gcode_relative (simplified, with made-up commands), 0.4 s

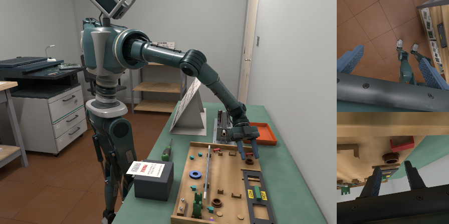R 243 -748 38, -38 -64 -67, 86 -50 0, 46. L 367 327 268, 0 0 -100, 0 -100 0, 110. Base. Camera -510 -1179 532, 58 73 -35, 78 -62 -1

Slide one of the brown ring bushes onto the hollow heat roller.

T1 G91 G1 X-0.3 Y-0.4 Z-8.2
